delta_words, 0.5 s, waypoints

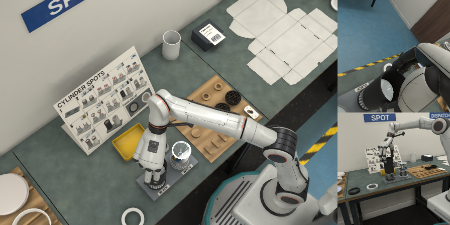R 11 1373 455, -1 100 0, -25 0 -97, 77, tips 20 16 176, 34 114 178, 9 115 178, -14 61 79, -31 60 72. Base. Camera 1566, 4 89 45, 100 -4 0

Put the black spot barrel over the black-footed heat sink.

R down 42 near 1 ccw 17 close 15t501527496i499487499m500486497r500500500l501499500
